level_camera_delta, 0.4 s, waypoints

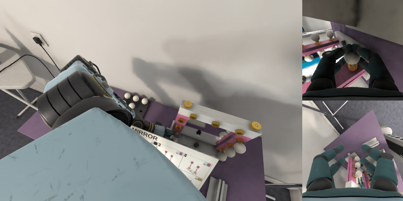R 484 422 -24, 0 100 0, -84 0 -54, 39, tips 18 -27 131, 19 28 131, -19 27 131, -19 -27 131. L 112 672 206, 82 54 -20, -49 83 25, 0, tips 19 4 131, 19 -8 131, -19 -21 131, -19 20 131. Base. Head 52 56. Camera 1479, 0 83 56, 100 0 0

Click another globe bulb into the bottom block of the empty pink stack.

R500500499500500500499t500500500i500500500m500500500r500500500 L502500504500500500500t500492496i500511495m500513496r500488497 B500500500 E499500
